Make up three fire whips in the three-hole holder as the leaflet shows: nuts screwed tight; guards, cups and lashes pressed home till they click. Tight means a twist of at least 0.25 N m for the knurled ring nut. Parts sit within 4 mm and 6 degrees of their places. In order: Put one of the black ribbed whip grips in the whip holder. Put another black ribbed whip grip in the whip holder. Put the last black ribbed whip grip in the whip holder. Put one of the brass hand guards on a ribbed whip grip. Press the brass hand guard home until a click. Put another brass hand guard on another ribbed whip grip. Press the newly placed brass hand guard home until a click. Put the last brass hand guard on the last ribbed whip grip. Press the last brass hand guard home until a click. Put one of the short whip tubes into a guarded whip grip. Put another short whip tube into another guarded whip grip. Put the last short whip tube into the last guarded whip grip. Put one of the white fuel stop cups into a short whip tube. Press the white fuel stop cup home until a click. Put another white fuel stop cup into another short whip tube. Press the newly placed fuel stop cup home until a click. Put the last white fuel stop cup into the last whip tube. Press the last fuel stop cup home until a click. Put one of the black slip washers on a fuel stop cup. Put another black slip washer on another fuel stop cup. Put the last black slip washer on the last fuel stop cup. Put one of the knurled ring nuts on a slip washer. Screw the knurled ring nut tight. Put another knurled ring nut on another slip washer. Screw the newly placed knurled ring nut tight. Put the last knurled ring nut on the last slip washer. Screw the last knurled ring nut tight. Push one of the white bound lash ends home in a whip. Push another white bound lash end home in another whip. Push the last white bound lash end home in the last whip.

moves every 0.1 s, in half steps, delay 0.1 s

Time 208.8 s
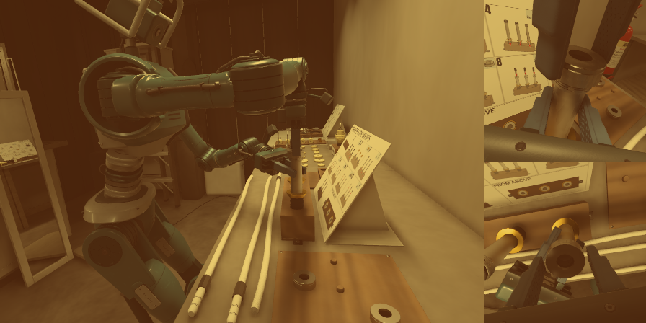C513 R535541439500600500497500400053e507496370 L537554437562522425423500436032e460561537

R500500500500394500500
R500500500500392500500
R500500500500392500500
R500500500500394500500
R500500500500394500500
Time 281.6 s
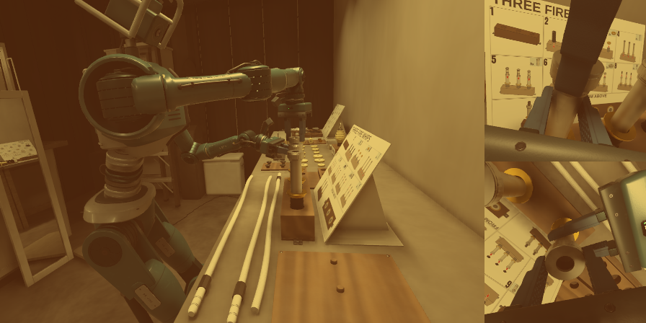C513 R546542498500600500428500569045e508492433 L548553497584522451449500414032e439558561

R500500500500598500500
R500500500500606500500
R500500500500606500500
R500500500500606500500
R500500500501606502500
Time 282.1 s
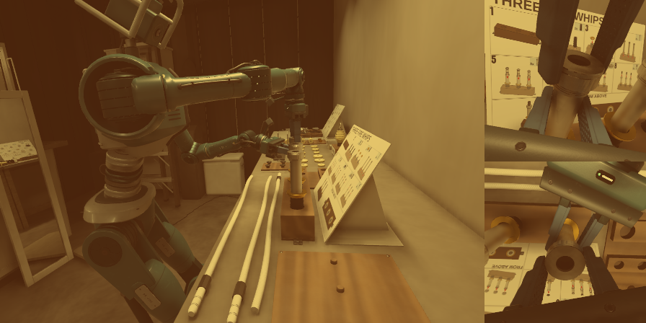C513 R546542498500600500502500600045e508492433 L548553497584521450449500414032e439558561

R500500500501608502500
R500500500500608500500
R500500500500606500500e501508502
R500500500500606500500
R500500500500606500500
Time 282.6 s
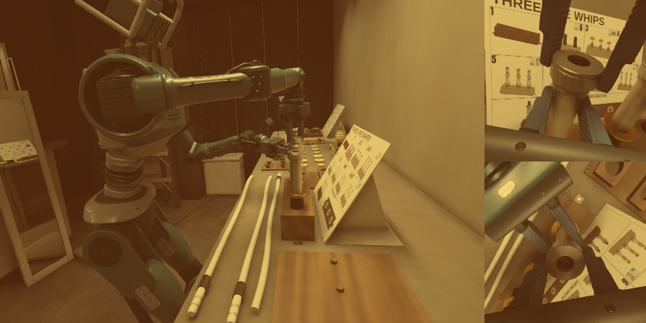C513 R546542498500600500591500542045e508493433 L548553497584521450449500414032e439558561

R500500500500608500500
R500500500500608500500
R500500500501606502500
R500500500501606502500
R500500500501608502500
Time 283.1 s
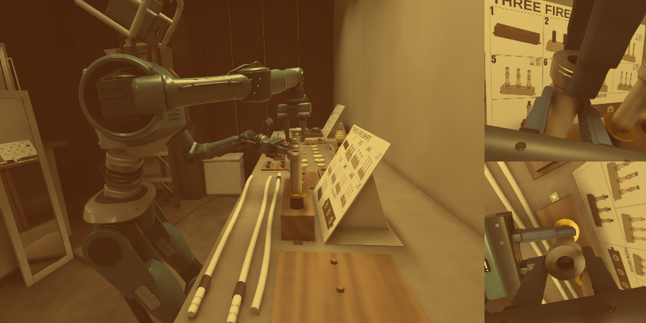C513 R546542498500600500588500453045e508493433 L548553497584522450449500414032e439558561

R500500500500606500500 L498500501500500500500
R500500500500606500500
R500500500501608502500
R502500499501608502500
R502500499500606500500
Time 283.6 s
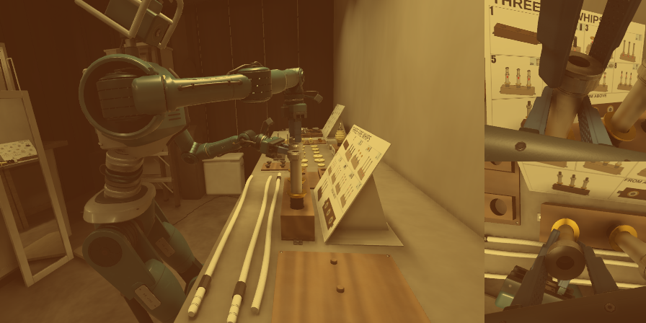C513 R546542498500600500506500400045e508493433 L548553497584522450449500414032e439558561

R500500500500606500500
R500500500500606500500
R502500499500608500500
R502500499500608500500
R502500499500606500500
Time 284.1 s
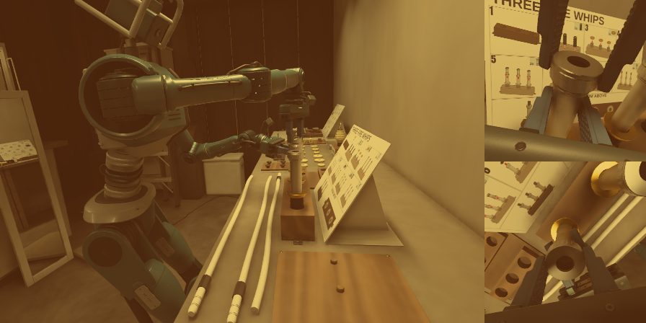C513 R546542498500600500418500443045e508493434 L548553497584522450449500414032e439558561

R502500499500606500500e501508502
R502500499500582500500
R500500500500540500500
hold
hold
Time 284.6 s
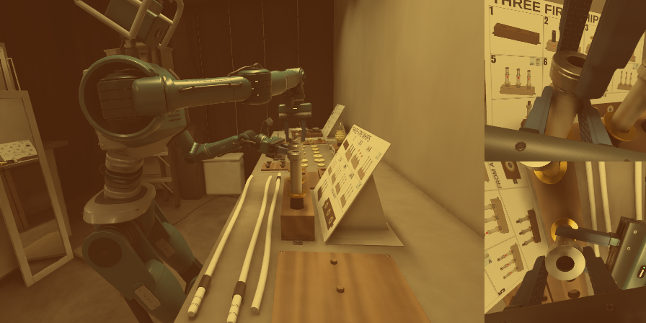C513 R546542498500600500401500517045e508494434 L548553497584522450449500414032e439558561

R502498499500500500510
R502498499500500500508
hold
hold
R498500501500492500500
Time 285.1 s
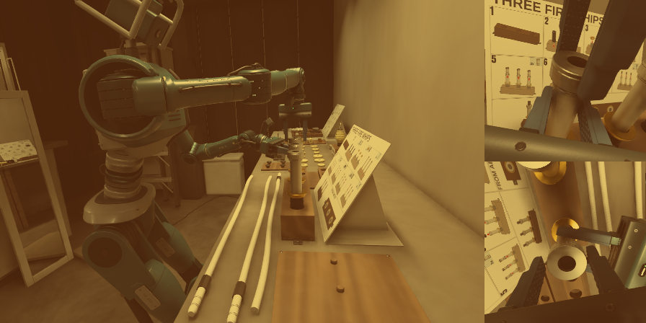C513 R546542498500600500402500518053e508494434 L548553497584522450449500414032e439558561

R498500501500454500500
R500502500499414498500
R500500500501396497500
R500500500500394500500
R500500500500394500500
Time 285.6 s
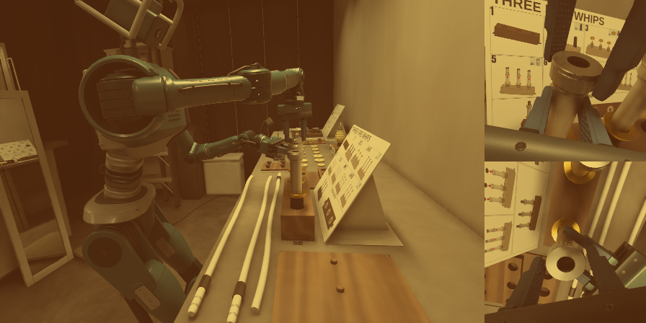C513 R546542498501600500407501464053e508494433 L548553497584522450449500414032e439558561

R501500502500394500500
R500500500500394500500
R500500500500394500500
R500500500499392498500
R500500500499392498500
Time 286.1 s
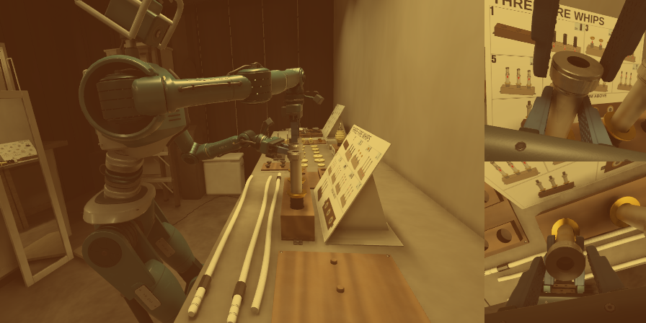C513 R546542498500600500482500402053e508493434 L548553497584522450449500414032e439558561

R500500500500394500500
R500500500500394500500
R500500500500394500500
R500500500500394500500
R500500500500394500500
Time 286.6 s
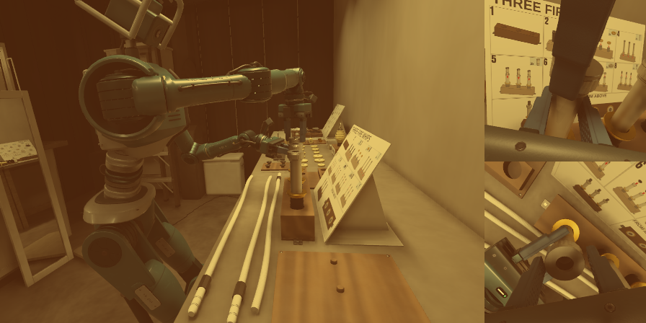C513 R546542498500600500574500433053e508493434 L548553497584522450449500414032e439558561

R500500500500394500500
R500500500502392499500
R500500500502392499500
R500500500500394500500
R500500500500394500500
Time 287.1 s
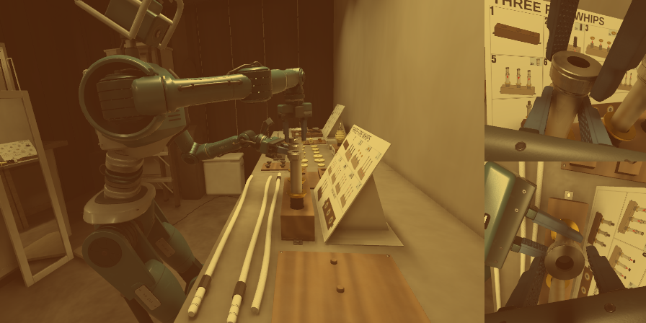C513 R546542498500600500596500529053e508493433 L548553497584522450449500414032e439558561

R500500500500394500500
R500500500499394498500
R500500500499394498500
R500500500500394500500
R500500500500394500500
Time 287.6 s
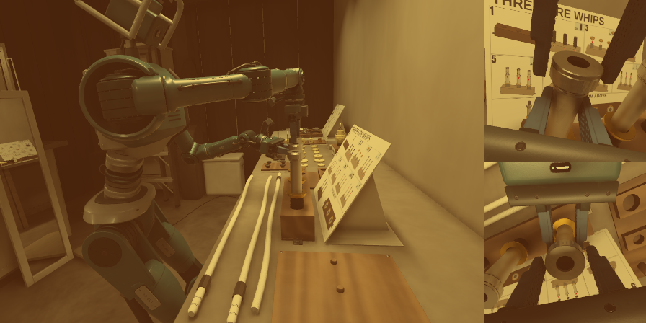C513 R546542498501600500526500597053e508493433 L548553497584522450449500414032e439558561

R500500500500394500500
R500500500500394500500
R500500500500400500500
R500500500499438498500
hold
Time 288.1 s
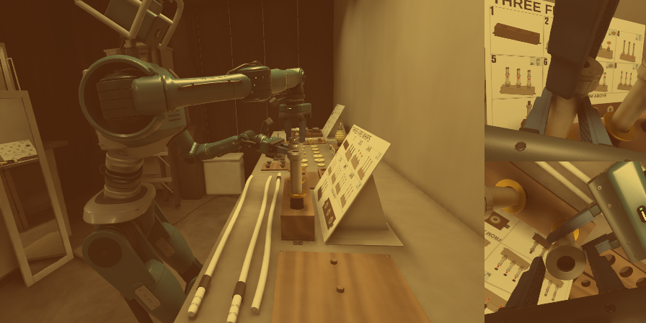C513 R546542498500600500433500574053e508492433 L548553497584522450449500414032e439558561

R500500500500498500500
hold
R500500500500500500460
R500500500500500500460
R500500500500500500460
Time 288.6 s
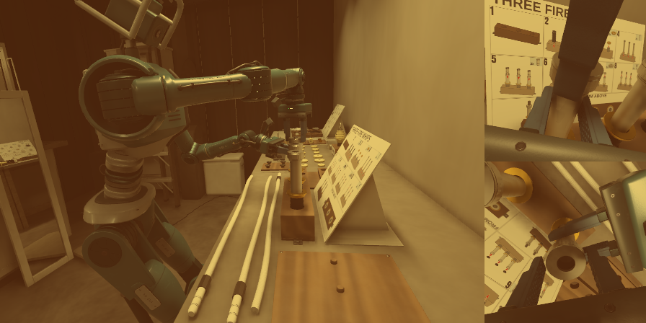C513 R546542498500600500426500567046e508492433 L548553497584522450449500414032e439558561

R502500499500500500490
R502500499500508500490
R502500499500544500490
R500500500500582500500
R500500500500598500500
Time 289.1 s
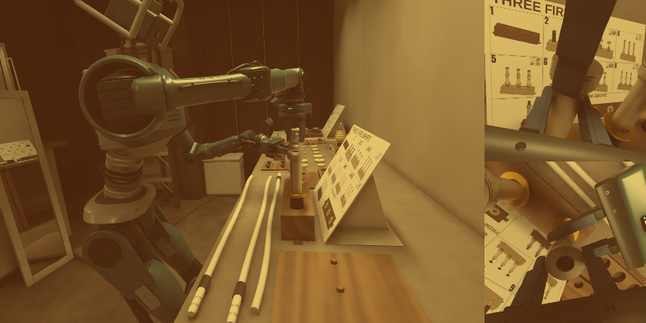C513 R546542498500600500444500583045e508492433 L548553497584522450449500414032e439558561

R500500500500600500500
R500500500501600502500
R500500500501602502500
R500500500500602500500
R500500500500602500500
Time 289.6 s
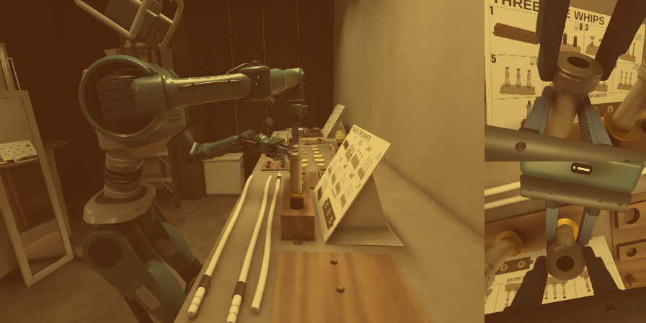C513 R546542498500600500536500593045e508492433 L548553497584522450449500414032e439558561

R500500500500600500500
R500500500501600502500
R500500500502602499500
R500500500502602499500
R503500501500602500500e499508503 L500500500
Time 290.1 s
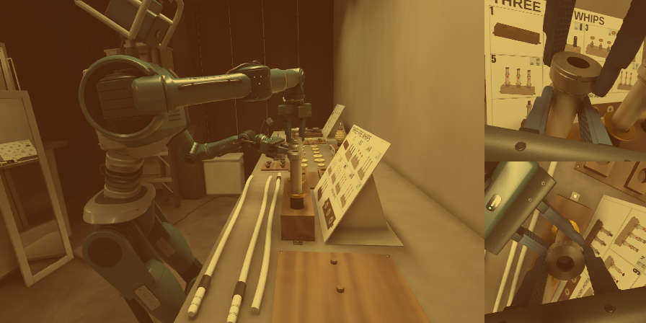C513 R546542498500600500597500524045e508492433 L548553497584522450449500414032e439558561

R503500501500602500500
R500500500502602499500
R500500500502602499500
R501500502500600500500
R503500501500600500500
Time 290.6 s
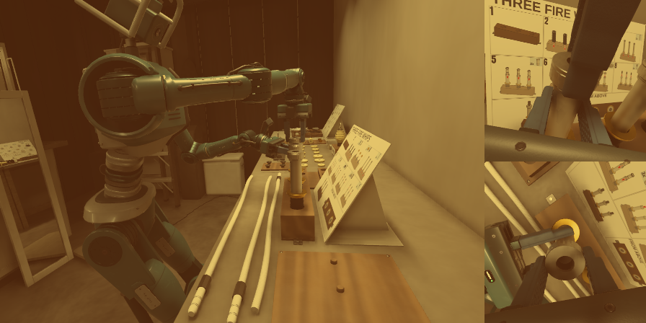C513 R546543498500600500580500440045e508493433 L548553497584522450449500414032e439558561

R500500500500602500500
R502500499500602500500
R500500500500602500500
R500500500500602500500
R501500502500602500500
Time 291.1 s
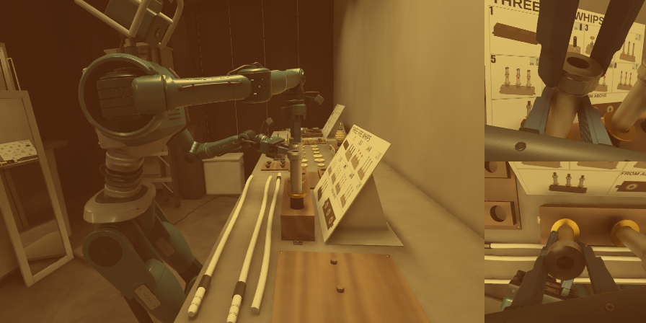C513 R546543498500600500497500400045e508493434 L548553497584522450449500414031e439557562

R503500501502606499500
R500500500502604499500
R500500500500604500500
R501500502500604500500
R501500502500598500500
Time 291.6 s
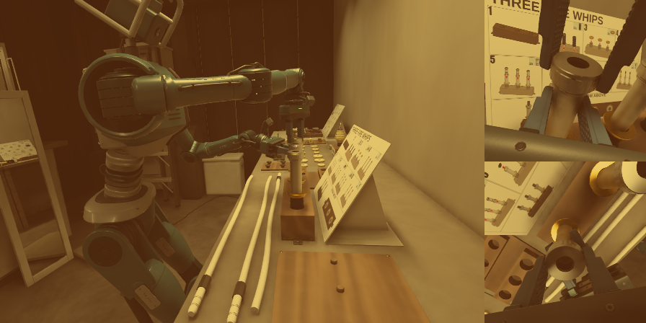C513 R546543498500600500416500445045e508493433 L548553497584522450448500414032e439557562

R502500499502562499500
hold
R503500501500506500500
hold
hold
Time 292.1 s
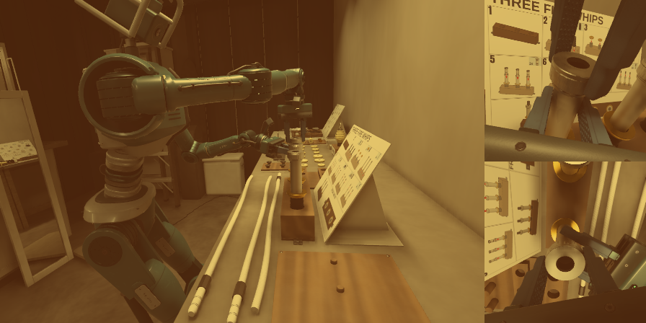C513 R546543498500600500401500488045e508493433 L548553497584522450448500414032e439557562

R500500500500502500511 L500500500500498500517
hold
hold
hold
R500498500 L498498501
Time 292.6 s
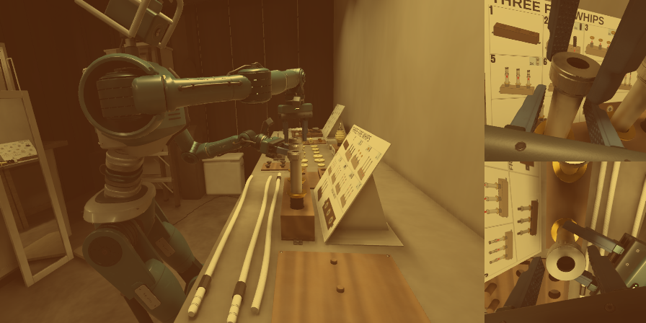C513 R546543498500600500401500489056e508493434 L548553497584522450449500414049e439558562

R500484500 L489496505
R498468496500496500500 L481496512
R487460473499474498500 L471494519
R475460445497450499500 L467492519501500502500
R465466421497442499500e526496404 L471498514508506512500
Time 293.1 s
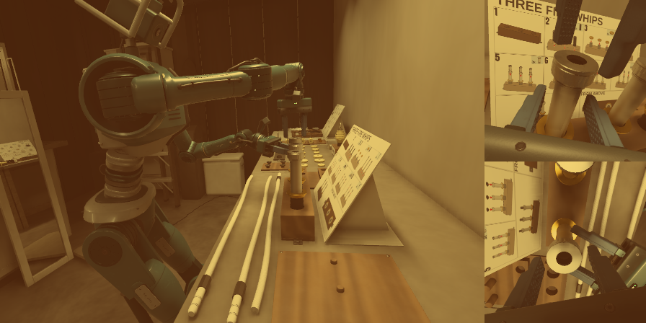C513 R545537496500600500402500480056e509490430 L544552500584522450449500414049e435557564

R458474407496440497500 L479504512514514520500
R456486401496440497500e513494386 L486508512517516525500
R455498400496442500500e502486387 L487512513518516527500
R455508400496442500500e495494395 L487514518520516526500
R456516401496442500500 L487514522521516523500
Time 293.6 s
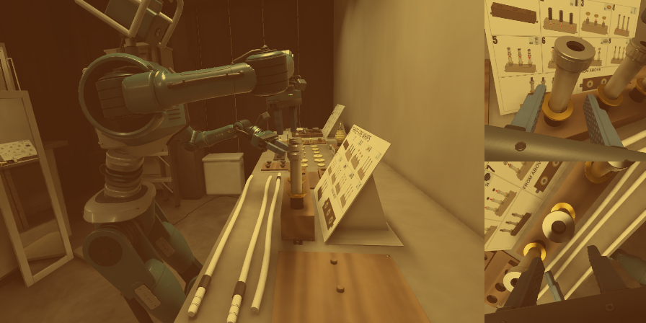C513 R534531471504600498427501431056e514488401 L538553503572542445440500420049e438545575

R456528403497442499500 L486516525521516523500
R460536406496442497500 L485518528521516523500
R461542408496442497500 L487518531522516522500
R460548410497442499500 L487520531524516522500
R462552414499442498500 L486520534524516522500
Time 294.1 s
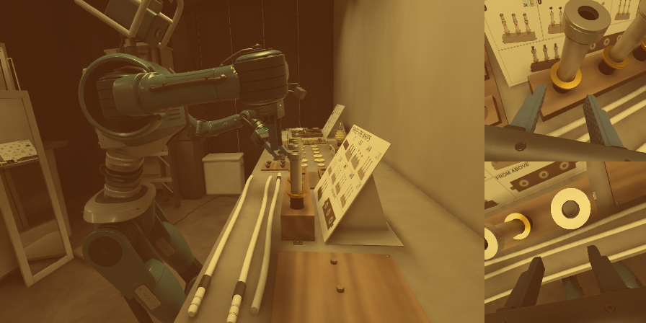C513 R523539445508600498474500403056e508493373 L534558510551567447428500431049e445535581

R464556418499444498500 L486522536524516522500
R464560419499444498500 L488522539525516519500
R465560421501444497500 L489522541525516519500
R466562423501444497500 L489522541527516518500
R469562424501444497500 L489522541528516515500
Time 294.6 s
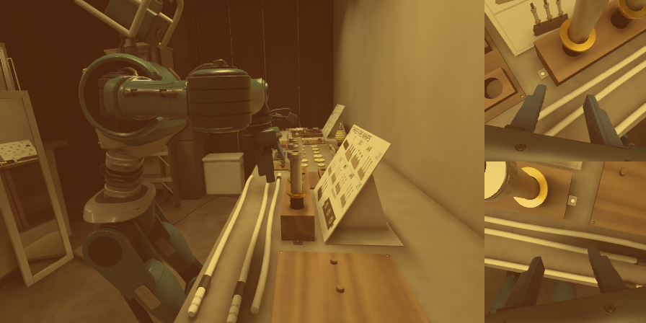C513 R512555422510599503528500404056e490501347 L530564520529586458418500443049e451530581

R469562424501442497500 L490524543528516515500
R466562423503442496500 L491524545528516515500
R465560421503442496500 L492524546528516515500
R468556422503444496500 L491524549529516514500
R474544435501452497500 L493524548529516513500
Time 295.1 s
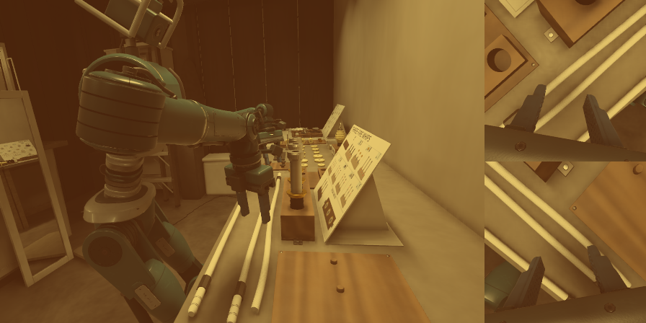C513 R503572400509599510574500433056e463501331 L528571532510597480410500457049e457527580

R480530450502462499500 L495526547528516511500
R488514472500480500500 L494526550529514510500
R496504493500494500500 L494524552531514509500
L494526552531516509500
L496526551531516509500
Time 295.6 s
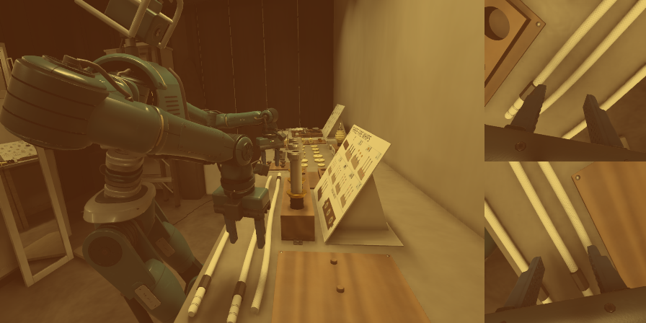C513 R498579389507599514590500457056e450498327 L526578546498600507404500471049e461525578

L497524553530516507500
L498524550530516505500
L498520541524512504500
L499514530517510503500
L501506515510506502500
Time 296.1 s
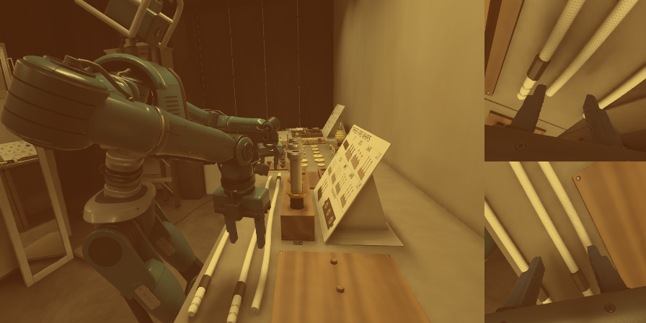C513 R498579389506599514590500457056e451498327 L525584559495594535401500485049e462525577

L500502504
hold
hold
L500500500 B500502498
B497507491
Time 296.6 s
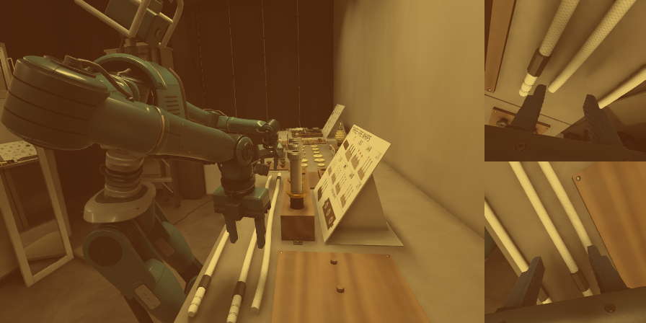C513 R498579389506599514590500456056e451498327 L525585561495592539401500488049e462525577

R500500500 B494513482
B491520474
B489526467
B487530461
B486532458
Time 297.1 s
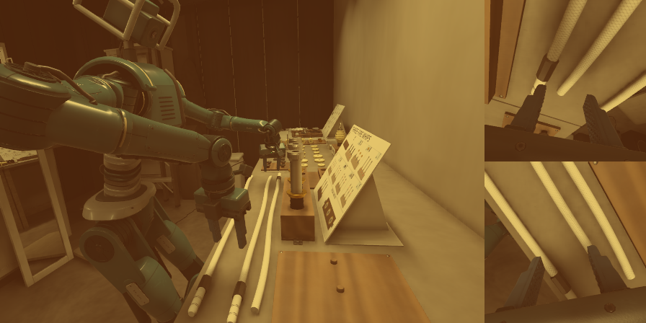C513 R486579391508599513586500448056e436498333 L528585561499592539400500497049e467525581

B486533456
B487533457
B488531460
B489526465
B490521472
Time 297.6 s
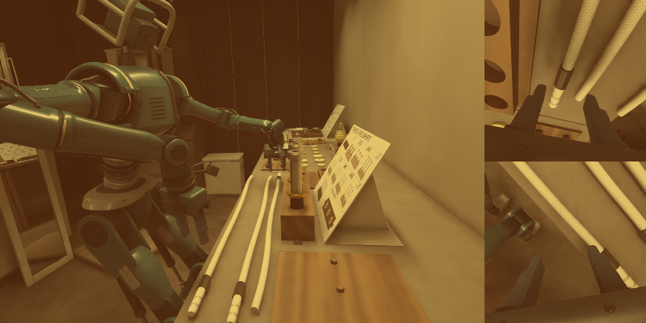C513 R466579399510599511576500435056e406498349 L535585559505592539401500513049e477525589

B493515480
B496508489
hold
hold
hold
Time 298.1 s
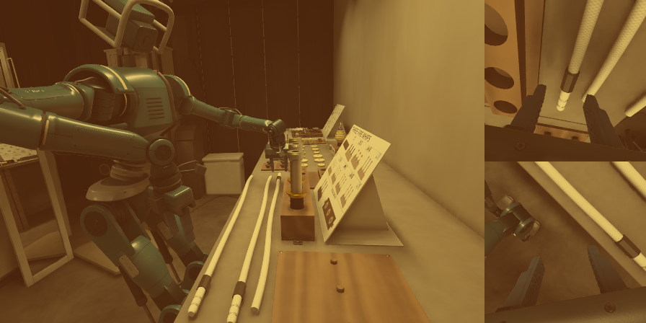C513 R459579401510599511573500431056e395498357 L536585558507592538402500518049e482525592

hold
hold
L494524505500500500486
L490548512
L495552516
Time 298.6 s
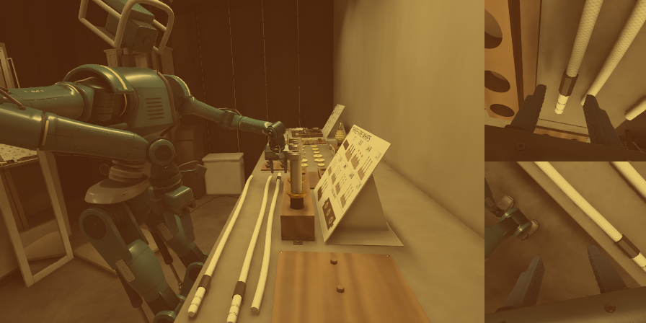C513 R459579401510599511573500431056e395498357 L535589558507592538402499518044e481526592

L501542515
L502532513
L501524511
L501512506
hold
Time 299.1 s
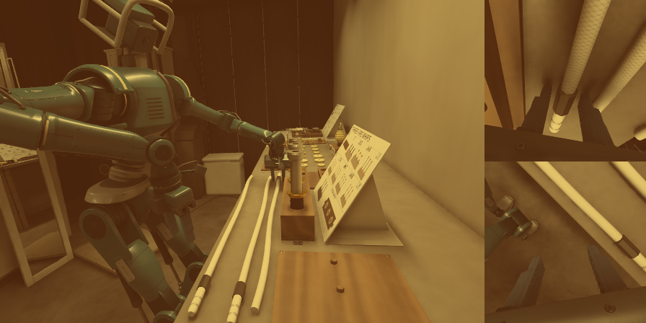C513 R459579401510599511573500431056e395498357 L535599562507592538402499518035e479529592

hold
L500500500500500500466
hold
hold
hold
hold
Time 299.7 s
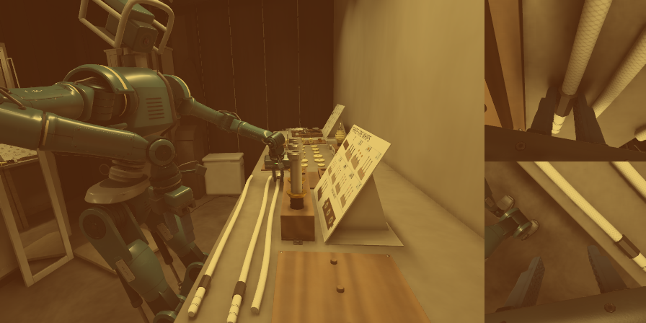C513 R459579401510599511573500431056e395498357 L535599562507592538402500519022e479529592

hold
L498484496497500499500
L496456491492500502500
L491428482484500504500
L484412472478498504500
L480406463471498505500
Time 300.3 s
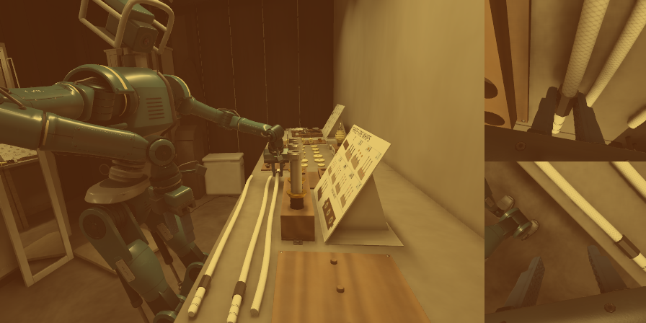C513 R459579401510599511573500431056e395498357 L534590560506594532402500519022e478525595

L478404460469498504500
L477404458469496504500
L477404453471494505500
L478406451471494505500
L478408446470494504500
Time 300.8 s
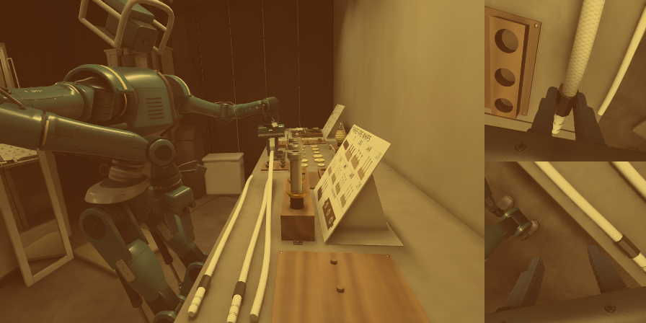C513 R459579401510599511573500431056e395498357 L528563549502600506401501515022e477517601

L479410444472494503500
L480410441472492503500
L480412436472490503500e516474492
L478416433474490502500e518472491
L478420428476490501500
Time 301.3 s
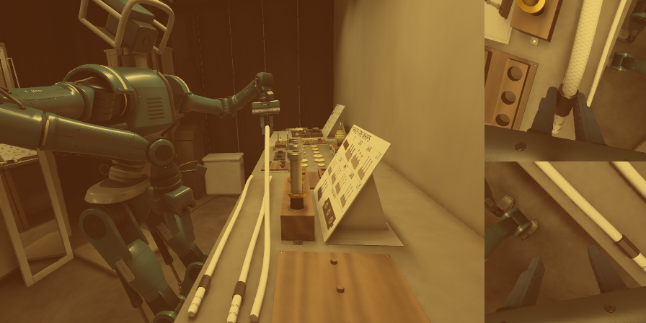C513 R459579401510599511573500431056e395498357 L523538533501598479400502507022e480512600

L479422426476488501500
L480426423478486500500
L481432420479484497500
L482438415479484497500
L484444410477484498500
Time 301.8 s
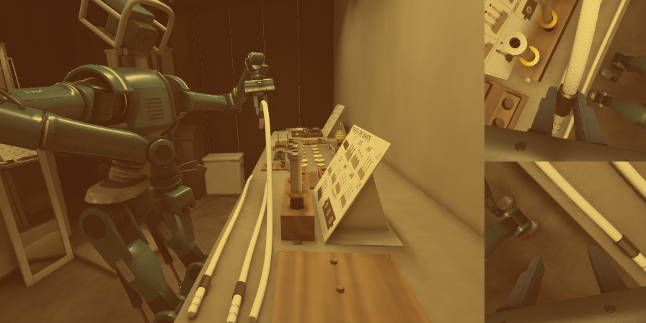C513 R459579401510599511573500431056e395498357 L517517512505591459400503494022e488507592

L489454405476482496500
L491464402474480493500
L493476401473478491500
L497486403471478492500
L501496403471480492500
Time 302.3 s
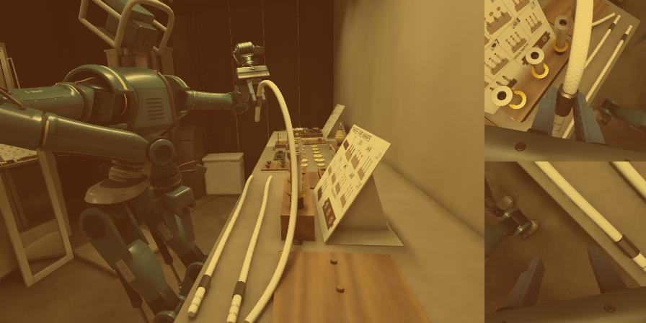C513 R459579401510599511573500431056e395498357 L514505483520578440404504473022e497506575

L504506404472480489500
L506516408472478489500
L507524411471478487500
L510528417473480487500
L511532419473480487500
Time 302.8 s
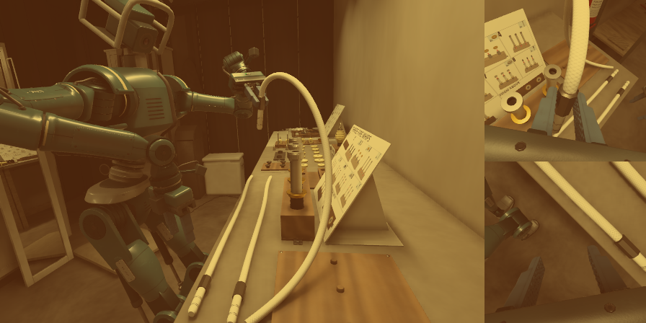C513 R459579401510599511573500431056e395498357 L515507460537560429411503455022e500512563

L514536424476482487500
L513538431479482488500
L509530451482486491500
L505514479
hold
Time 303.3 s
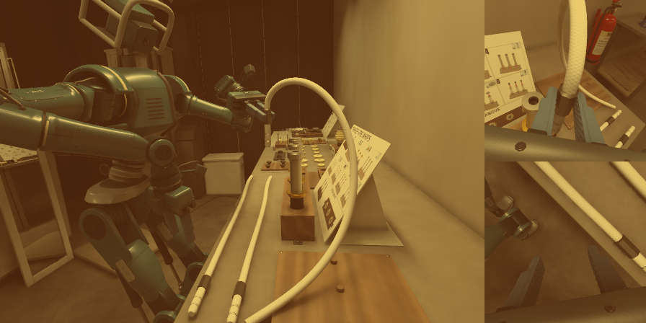C513 R459579401510599511573500431056e395498357 L517515440554540426419499441022e498525548

hold
hold
hold
L500500500
L504500498
L514500497
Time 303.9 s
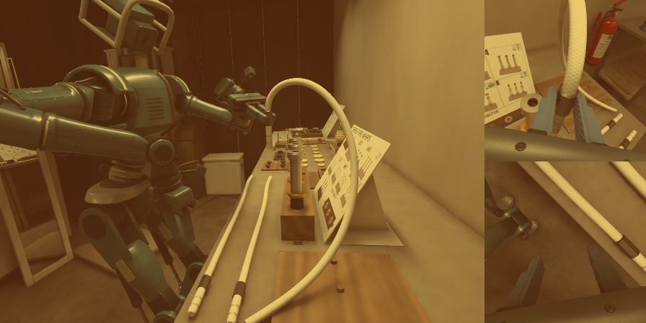C513 R459579401510599511573500431056e395498357 L518516440555539426420500440022e497526548

L527498496499500498500
L542498495
L550498493
L554500491
L549500491
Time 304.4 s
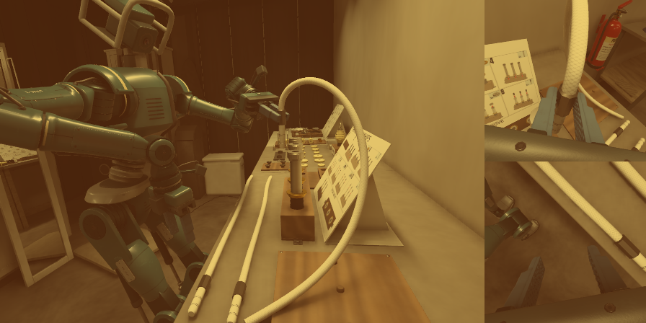C513 R459579401510599511573500431056e395498357 L528516438555539426420500440022e498525548

L536502496
L521506498
L511506499
L504510500
L502514499
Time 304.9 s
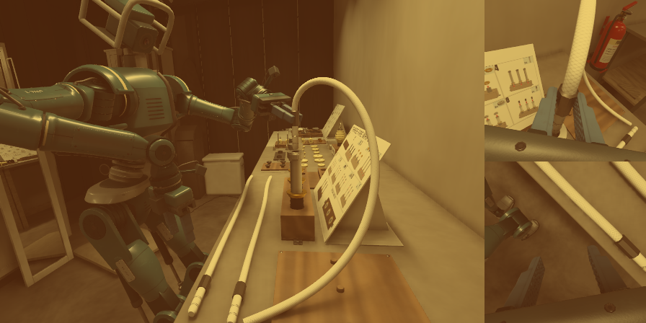C513 R459579401510599511573500431056e395498357 L535517437555539426420500440022e498524547

L500522500
L500532500
L500542500
L500552500
L500552500
